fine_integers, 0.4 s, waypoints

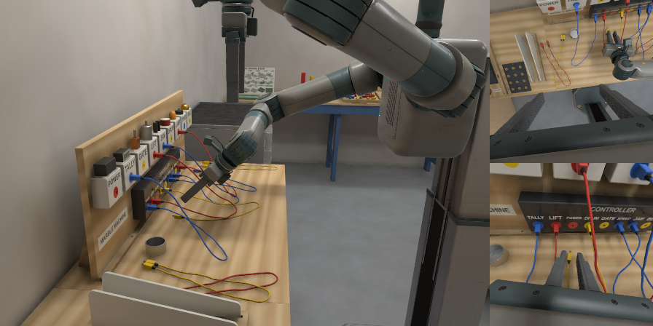R 712 -26 85, 69 -14 -71, -20 -98 0, 24. L 531 229 456, 0 0 -100, 0 -100 0, 128. Base. Camera 439 1114 583, 8 -95 -31, -100 -8 1
71180,-2637,8454,28196,-2820,11607,2400,53139,22874,45639,-31411,-15,31,12800,0,0,0

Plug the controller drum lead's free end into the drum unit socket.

72191,-2764,4783,28234,-2799,11634,2400,53141,22906,45630,-31416,-17,40,12800,7,4,1
